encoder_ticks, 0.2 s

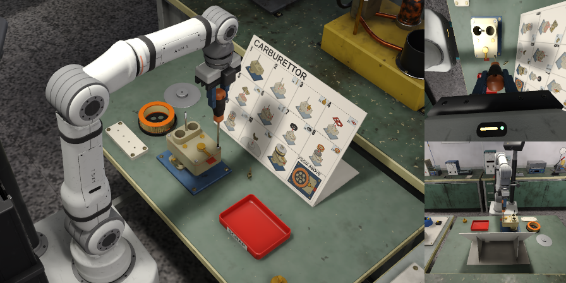R joints -7 -1 99 0 82 -91, 460 46 281, -1 -1 -100, 99 13 -1, 31. Torso joints 352. Base. Camera -184 -829 1292, 40 55 -73, 81 -58 0
1972,2040,3178,2045,2980,1013,31,352,0,0,2048

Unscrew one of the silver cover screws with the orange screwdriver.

1973,2038,3185,2049,2976,647,0,352,0,0,2048
